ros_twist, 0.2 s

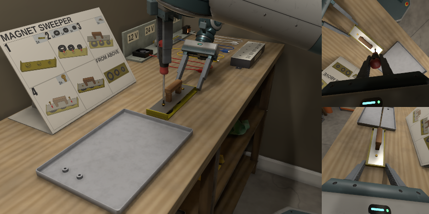R 569 -106 22, 13 69 -71, 98 -19 0, 75. L 600 75 181, 0 0 -100, -63 78 0, 32. Camera 338 875 473, 28 -83 -48, -95 -32 0

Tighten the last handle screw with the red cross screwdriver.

right_twist: {linear: {x: 0.000, y: 0.000, z: 0.000}, angular: {x: 0.00, y: 0.00, z: 0.00}}
right_gripper: {position: 0.065}
left_twist: {linear: {x: -0.001, y: 0.004, z: 0.002}, angular: {x: -0.03, y: 0.00, z: -1.85}}
left_gripper: {position: 0.001}
